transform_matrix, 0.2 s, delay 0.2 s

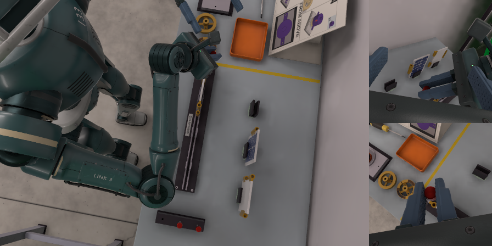R 424 106 301, 48 49 -73, 71 -71 -1, 14. L 416 149 409, 63 -72 -29, -72 -68 11, 110. Base. Camera 410 -262 1070, -4 21 -98, 98 18 0
right matrix: 0.521 0.706 0.480 0.424 0.509 -0.708 0.490 0.106 0.685 -0.011 -0.728 0.301; gripper: 0.014
left matrix: 0.275 -0.723 0.634 0.416 -0.138 -0.682 -0.718 0.149 0.951 0.110 -0.287 0.409; gripper: 0.110
base: 0.000 0.000 0.000

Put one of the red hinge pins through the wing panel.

right matrix: 0.521 0.706 0.480 0.413 0.509 -0.708 0.489 0.114 0.685 -0.011 -0.728 0.290; gripper: 0.000
left matrix: 0.275 -0.723 0.633 0.416 -0.138 -0.682 -0.718 0.149 0.951 0.110 -0.287 0.410
